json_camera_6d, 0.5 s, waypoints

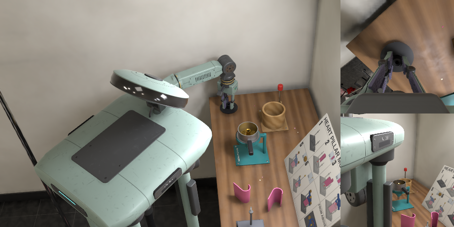R 287 -44 2158, 13 72 68, 82 31 -49, 21. Base. Camera 1499, -13 -72 -68
{"arm": {"position": [0.287, -0.044, 2.158], "rotation": [0.563, -0.616, 0.551, 0.816, 0.310, -0.488], "gripper": 0.021}, "base": [0.000, 0.000, 0.000]}

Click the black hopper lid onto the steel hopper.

{"arm": {"position": [0.284, -0.070, 2.104], "rotation": [0.563, -0.616, 0.551, 0.816, 0.309, -0.488], "gripper": 0.014}, "base": [0.000, 0.000, 0.000]}
